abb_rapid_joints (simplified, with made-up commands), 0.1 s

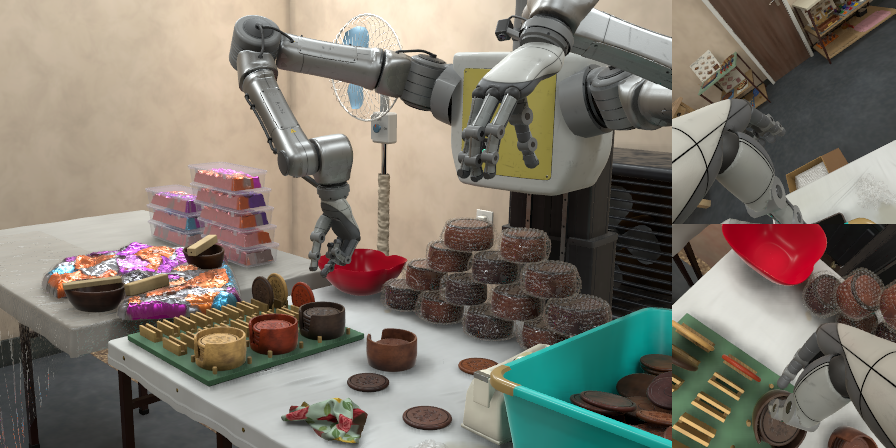R joints 95 61 -118 121 -89 52 77, 430 -226 128, 51 -5 -86, -85 6 -51, 7, tips 16 34 134, 17 67 136, 7 47 80, -11 43 71. L joints 65 71 -39 105 69 -84 45, 698 364 425, 0 0 -100, -100 0 0, 104, tips 9 10 133, 25 -112 135, 6 -113 135, -11 -113 131. Torso joints 730. Base. Camera 1540 912 560, -70 -69 -21, -70 71 0
T_ROB_R: MoveAbsJ [94.6,60.9,-118.4,121.1,-89.2,51.7,76.5], v10, fine, tool0;
T_ROB_R: g_MoveTo 6.9;
T_ROB_R: Set_thumb [15.8,34.0,134.0];
T_ROB_R: Set_index [16.9,67.1,135.7];
T_ROB_R: Set_middle [6.8,47.1,80.3];
T_ROB_R: Set_ring [-10.6,43.3,71.1];
T_ROB_L: MoveAbsJ [64.9,71.1,-39.3,105.2,68.6,-83.9,45.1], v10, fine, tool0;
T_ROB_L: g_MoveTo 103.7;
T_ROB_L: Set_thumb [8.8,10.0,133.1];
T_ROB_L: Set_index [24.9,-112.4,134.9];
T_ROB_L: Set_middle [6.5,-112.6,135.3];
T_ROB_L: Set_ring [-11.3,-113.2,131.3];
Set_torso [730.2];
Set_base [0.0,0.0,0.0];

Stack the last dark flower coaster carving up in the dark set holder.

T_ROB_R: MoveAbsJ [91.4,67.4,-118.5,113.4,-74.9,57.1,54.7], v400, fine, tool0;
T_ROB_R: g_MoveTo 7.0;
T_ROB_R: Set_thumb [15.6,34.0,133.8];
T_ROB_R: Set_index [17.1,67.6,135.0];
T_ROB_R: Set_middle [6.8,47.4,79.9];
T_ROB_L: MoveAbsJ [64.9,71.1,-39.4,105.2,68.6,-83.9,45.1], v10, fine, tool0;
Set_base [0.1,0.0,0.0];
